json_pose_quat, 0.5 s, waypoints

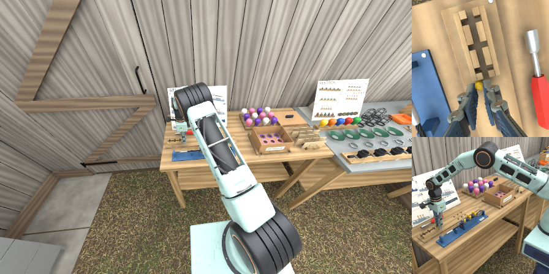R 629 198 44, 1 1 -100, 100 -1 1, 12. Base. Camera 0 126 725, 68 -8 -73, -12 -99 0
{"arm": {"position": [0.629, 0.198, 0.044], "rotation": [0.000, -0.710, -0.704, -0.008], "gripper": 0.012}, "base": [0.000, 0.000, 0.000]}

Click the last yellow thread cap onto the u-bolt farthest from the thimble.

{"arm": {"position": [0.616, 0.178, 0.070], "rotation": [-0.001, -0.602, -0.799, -0.006], "gripper": 0.000}}
